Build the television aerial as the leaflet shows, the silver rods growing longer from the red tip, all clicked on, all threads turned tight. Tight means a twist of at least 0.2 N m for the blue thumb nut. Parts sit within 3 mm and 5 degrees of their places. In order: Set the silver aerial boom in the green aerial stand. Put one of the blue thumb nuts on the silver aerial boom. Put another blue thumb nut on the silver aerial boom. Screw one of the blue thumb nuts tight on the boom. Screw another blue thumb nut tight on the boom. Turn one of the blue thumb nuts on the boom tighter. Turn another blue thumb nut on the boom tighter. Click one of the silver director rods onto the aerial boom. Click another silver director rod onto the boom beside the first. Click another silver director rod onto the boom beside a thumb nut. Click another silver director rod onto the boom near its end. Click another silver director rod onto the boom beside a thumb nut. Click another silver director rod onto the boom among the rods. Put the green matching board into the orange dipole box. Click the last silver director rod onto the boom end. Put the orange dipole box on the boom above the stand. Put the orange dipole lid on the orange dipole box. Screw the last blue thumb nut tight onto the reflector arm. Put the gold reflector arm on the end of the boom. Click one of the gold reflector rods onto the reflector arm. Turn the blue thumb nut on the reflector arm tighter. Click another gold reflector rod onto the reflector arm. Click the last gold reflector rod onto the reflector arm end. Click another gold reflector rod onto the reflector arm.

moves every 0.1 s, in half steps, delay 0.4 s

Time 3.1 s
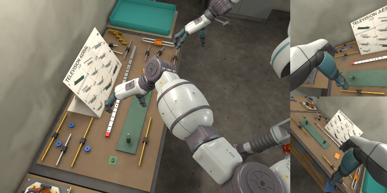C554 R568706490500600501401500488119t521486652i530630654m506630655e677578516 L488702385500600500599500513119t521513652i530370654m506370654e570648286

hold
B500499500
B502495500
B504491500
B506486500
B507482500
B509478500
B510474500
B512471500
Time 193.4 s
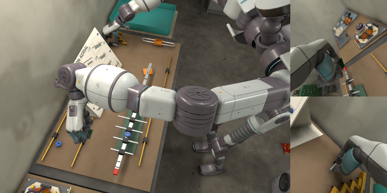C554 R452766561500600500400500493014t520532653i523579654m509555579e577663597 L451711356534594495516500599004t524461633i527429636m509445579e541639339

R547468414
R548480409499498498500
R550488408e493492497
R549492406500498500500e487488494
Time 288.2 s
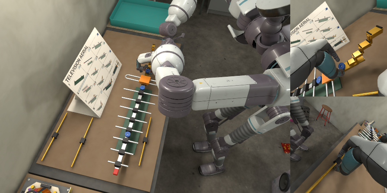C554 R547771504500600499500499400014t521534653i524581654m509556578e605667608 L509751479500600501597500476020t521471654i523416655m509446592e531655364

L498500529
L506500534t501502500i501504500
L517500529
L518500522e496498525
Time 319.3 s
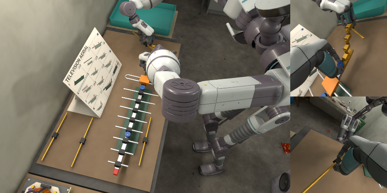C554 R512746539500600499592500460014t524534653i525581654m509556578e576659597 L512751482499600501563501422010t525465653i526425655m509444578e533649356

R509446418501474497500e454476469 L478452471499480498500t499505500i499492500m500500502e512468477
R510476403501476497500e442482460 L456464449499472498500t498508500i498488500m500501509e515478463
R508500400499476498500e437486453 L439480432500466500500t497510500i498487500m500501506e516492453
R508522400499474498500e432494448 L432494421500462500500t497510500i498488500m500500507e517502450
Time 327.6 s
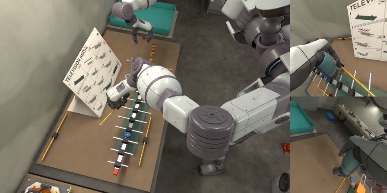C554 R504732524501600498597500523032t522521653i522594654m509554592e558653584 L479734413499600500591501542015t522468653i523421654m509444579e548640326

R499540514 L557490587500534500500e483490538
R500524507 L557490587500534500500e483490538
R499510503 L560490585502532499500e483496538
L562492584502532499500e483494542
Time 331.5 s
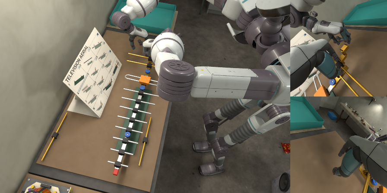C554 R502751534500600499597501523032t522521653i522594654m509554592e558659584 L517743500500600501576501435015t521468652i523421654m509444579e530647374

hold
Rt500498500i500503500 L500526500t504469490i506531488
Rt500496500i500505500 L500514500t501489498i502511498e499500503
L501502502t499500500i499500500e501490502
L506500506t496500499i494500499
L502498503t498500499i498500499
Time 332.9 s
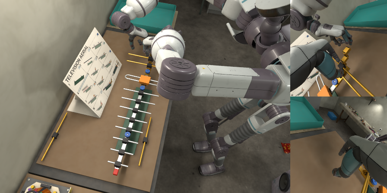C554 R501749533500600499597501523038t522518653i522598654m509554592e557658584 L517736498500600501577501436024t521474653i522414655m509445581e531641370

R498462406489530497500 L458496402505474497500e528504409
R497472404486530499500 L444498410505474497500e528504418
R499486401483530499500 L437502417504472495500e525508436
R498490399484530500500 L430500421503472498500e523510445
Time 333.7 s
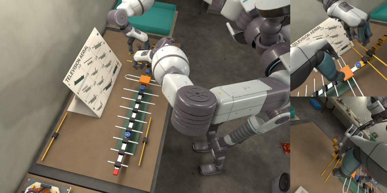C554 R500732497499599487600500495038t522518653i522598654m509554592e548654574 L502730461503600509594501467038t521483653i521402655m509446592e542641336

R509506397484532505500e487510487 L421506430505474501500e514514473
R513510397484532505500e488514488 L421510430505474501500e512518477
R513506397485530506500e490510487 L419504430505474501500e509514480
R519508398485530506500e489510486 L420508431505472501500e507516484
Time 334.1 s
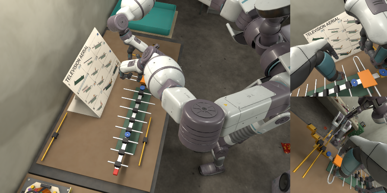C554 R500732474494598479596500472038t522518653i522598654m509554592e543656570 L485731445502599514599500487038t521483653i521402655m509446592e546644327

R521510399486532508500e486508485 L421510433505472501500e504518491
R526512399486532508500e484504481 L422512435505474501500e501518495
R529514399486530508500e480498475 L417512435505474504500e499522498
R530518398487530510500e477490465 L416514436505472504500e495522503
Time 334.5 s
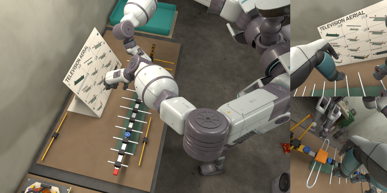C554 R502734451485595473587500451038t522518653i522598654m509554592e540657566 L468732430499598518600500507038t521483653i521402655m509446592e548647323

R532526402488530512500e470478453 L418524440504472502500e489526513
R533528406488530512500e467458441 L419522446505474504500e485524518
R531526426489524509500e470450438 L435522457504480502500e489522516
R525520448492516507500 L451516469502484503500e490518515
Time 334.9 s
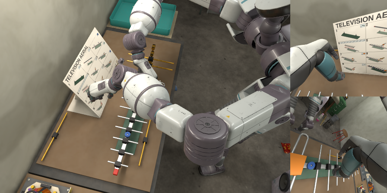C554 R507736429473592471573500432038t522518653i522598654m509554592e535656559 L450735415494597522596500527038t521483653i521402655m509446592e548652323

R522518459494514506500e481474453 L461512477502486503500e490516515
R522520459494512506500e482524469 L463516480502488503500e490516518
R522524454494514506500 L456518477502486503500
R523532452495516508500 L450522474502484503500
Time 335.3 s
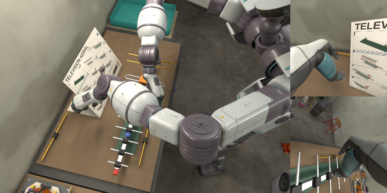C554 R513742411461588472558500419038t522518653i522599654m509554592e528645545 L434739404490596524590499543038t521483653i521402655m509446592e545656326

R520532448493518509500 L449524472502484503500
R520536444493520509500 L442524469502482503500e480522537
R518548436494524510500 L428532461502478503500e477530551
R508556439494524513500 L422540458503474505500e474544562
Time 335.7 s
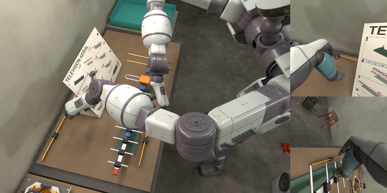C554 R517746401455585474549500413038t522518653i522598654m509554592e524658539 L425743399485596525585499552038t521483653i521402655m509446592e543661330

R492554456494522510500 L424546459503474505500e475550568
R482544474495516508500 L434546467503478505500e478548569
R481534488 L451548476
R486524497 L469544486499494503500
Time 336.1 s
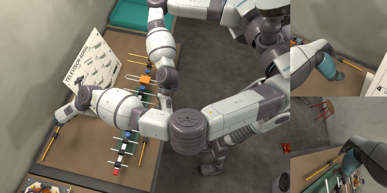C554 R521755389446582480535500406038t522518653i522599654m509554592e524687530 L410749391480595525577499564038t521483653i521402655m509446592e538668341

L484534493
R500504500501500502500 L496526498
L500512500
hold
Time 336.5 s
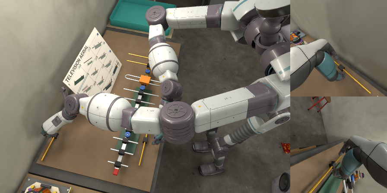C554 R517764384441579484526499403038t522518653i522599654m509554592e525697527 L397760384476594524568499573038t521483653i521402655m509446592e534678354

hold
hold
hold
Re493482497
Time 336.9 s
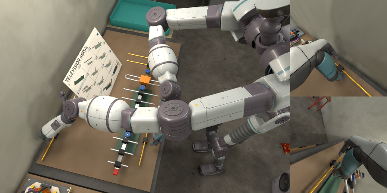C554 R517765384440579484526500403038t522518653i522599654m509554592e525698526 L396764384475594524567500574038t521483653i521402655m509446592e534681356

Re485462490
Re482448485
R500502500e483446482
Re483444482
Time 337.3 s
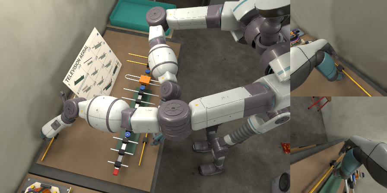C554 R517765384440579484526500403038t522518653i522599654m509554592e525696526 L396764384475594524567500574038t521483653i521402655m509446592e534681356

Re484448481
hold
hold
hold
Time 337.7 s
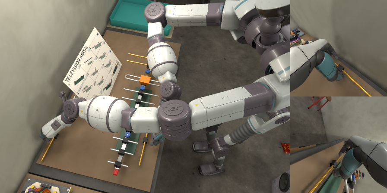C554 R517765384440578484526500403038t522518653i522599654m509554592e521685523 L396763384474594524567500574038t521483653i521402655m509446592e534681356

hold
hold
R500500500
R495508499t500505500i500497500 L500510500t500495500i500504500
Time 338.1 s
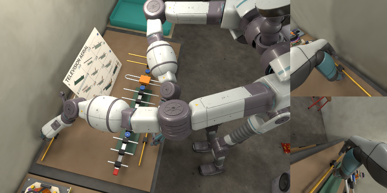C554 R517765384440579484526500403038t522518653i522599654m509554592e520682521 L396764384475594524567500574038t521483653i521402655m509446592e534681356

R484522496t500506500i500495500e498506492 L500526500500498500500t500493500i500505500
R475530494 L501534502i501505500
R477528493t500504500i500495500 L498530501t500496500i501505500
R483520494500504500500i500496500 L497518499501498502500t500497500i501505500
R492512498500510500500t500503500i500496500 L503512501500492500500t500497500i500505500
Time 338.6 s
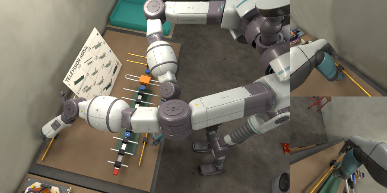C554 R516766384440579484526500403035t522520653i522597654m509554592e520682521 L396765384475594523567500574035t521480653i521404655m509446592e534682357

R496506498500516500500t500503500i501496500 L503506501500484500500t500497500i500505500
R500502496498522501500t500503500i501496500 L502502503500476500500t500496500i500505500
R500500496498526501500t500503500i500496500 L502502503498474501500t500496500i501505500e491500540
R501500497500528500500t500503500i500496500 L500500504498472501500t500496500i501505500
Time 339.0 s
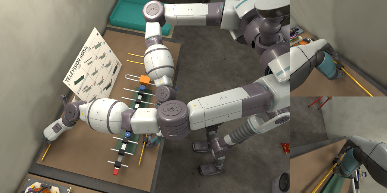C554 R511771382440579485524500403027t522525653i522591654m509554592e520686519 L396771384474594523566499575026t521475653i522410655m509446592e534686359

R501498497500522500500t500503500i500496500 L500500500499478498500t501496500i501505500
Rt500503500i501496500 L501504502499490498500t501500500i500501500
Rt500503500i501496500 Lt501486497i502515496m500500499
Rt500499500i500501500 Lt503470490i505529489m500500496
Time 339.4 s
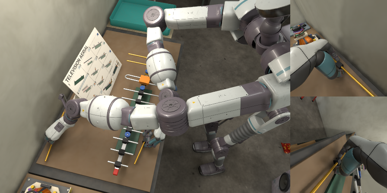C554 R511772382439579495507500400022t522528653i523587655m509554592e521694516 L396771384470594519552500586019t521471653i523416655m509446592e533686367

Rt501514497i502486497m500500499 Lt504458484i507539482
R500500500t502530491i504471490m500500496 Lm500500496
Rt504541484i507461483 Li506539483m500500496
R505492501t505540485m500500496 Lt507460485m500500496
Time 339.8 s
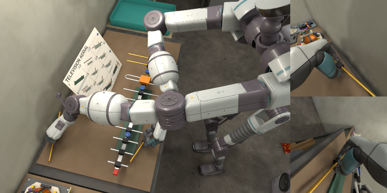C554 R511772382439579500500500400018t522530653i523583655m509554592e522695515 L396771384469594516545500589016t521469653i523419655m509446592e532687370

R516480504t505538486i507464485m500500496e496486500 Lm500500496
R525462511500498500500t504531490i505470489m500500496e493472509
R532448518500490500500t504525493i504476492m500500496e494460525 Lm500500496
R528432532500480500500t503520495i503481495m500500496e497438546
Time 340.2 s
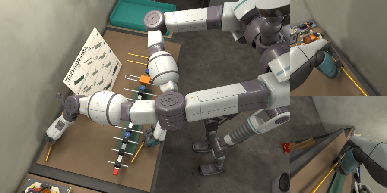C554 R511772382438579500500500400014t521533652i523581654m509554589e522695515 L396771384469594516545500589014t519467652i524420654m509446586e532687370

R521426548502472499500t504525493i504476492m500500496e501412572 L501500502
R511420561500466500500t504529491i505472490m500500496e510390587 Lt507459484m500499498
R505420567500464500500t505533489i506468488m500501497
R500426567502466499500t505537487i506464486
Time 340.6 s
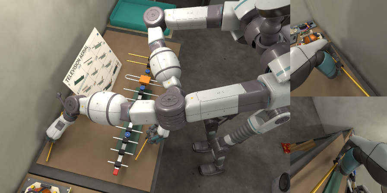C554 R517763385438579496506499400015t521533653i523581654m509554584e521686521 L396771384469594516545500589014t520467653i524420654m509446582e532687369

R497438565502468496500t506540484i506461482m500501499e532382574
R496448560502470496500e535382558
R494460557501476497500t507541484i505459482e534380538
R495470554502480499500e531378521
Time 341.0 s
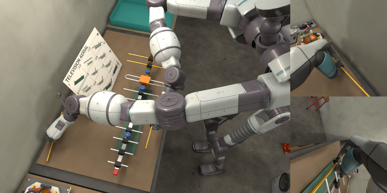C554 R519745397440578481530500405014t521533653i527581655m509555579e524662539 L396771384469594516545500589014t520467653i524420654m509445579e532687369

R494476552502480499500e533372501
R494480548501482497500e532368483
R494486536502488499500
R495494526502492499500
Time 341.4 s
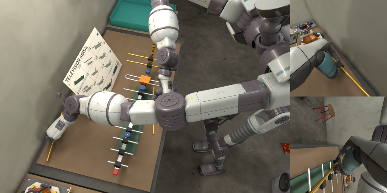C554 R519735409446578469549499413015t521533653i523581654m509556578e532639550 L396771384469594516545500589014t520467653i524420654m509445579e532687369

R494498522502492499500i507461483
R493496520502492499500t505535488i506467487
R496496521502494499500t505534489i505468488e513456478
R498494520500494500500t505527492i503474491m500501499e513484506
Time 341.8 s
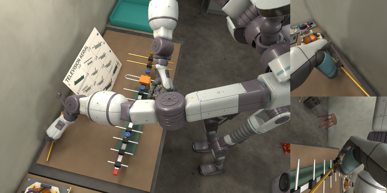C554 R519731418450578463559499419015t521533653i523580655m509556578e537618547 L397771384469594516545500589014t520467653i524420654m509445579e532687370

R499496522500494500500t504521495i503481495e511500519
R497498523502492499500t504520495e510506524
R496496521502492499500t503521495e511506526
R496498528502490499500e514508531 Lt508459484
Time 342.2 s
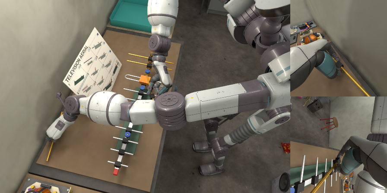C554 R518730422452578460563499422015t521533653i523581655m509556578e540609544 L397771384469594516545500589014t520467653i524420654m509445579e532687369

R495498547500484500500e523516551
R493498567500478500500e532526565
R492498581500474500500t503525493i504476492m500499501e537532571
R492498593500468500500t503529491i505472490e541544578
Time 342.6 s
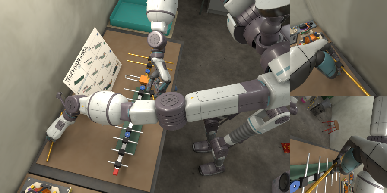C554 R518729427455578457568499426016t523532653i523581655m509557577e543611551 L396771384469594516545500589014t520467653i524420654m509445579e532687369

R491496598502464499500t503533489i505468488e545558583
R495496601502464499500t504537486i506465485e546572582
R500498602502464499500t505541484i508461483e547580575
R502494601500464500500t505542483i508460482e550576568
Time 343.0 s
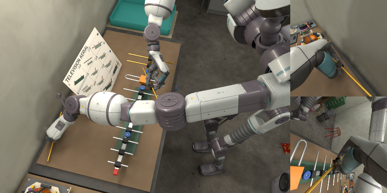C554 R517729442463578450579499439016t523533653i523581655m509556578e551619567 L397771384469594516545500589014t521467653i524420654m509445579e532687369

R505494599500464500500e545576557
R507490598500462500500e538570545
R504490597502462499500e534562538
R503494598502464499500e527548526 Le499500498
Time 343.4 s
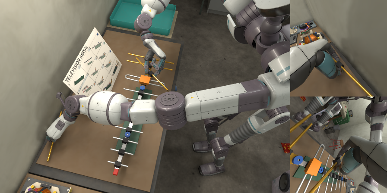C554 R517728464477578442593499463015t522533653i523581655m509556578e562636584 L396771384469594516545500589014t521467653i524420654m509445579e532687369

R502498597500464500500
R498496590500466500500
R497504576502470499500
R498516559500476500500
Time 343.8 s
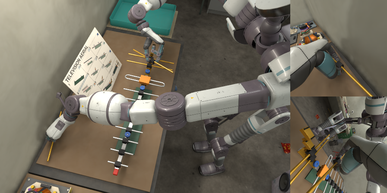C554 R520726486493578438599500489014t522534653i523581655m509556578e570649593 L397771384469594516545500589014t522467653i524420654m509445579e532687369

R498526540500484500500
R500528519499492498500e489498493
R499522503500496500500e489496493
Rt504538485i507463484
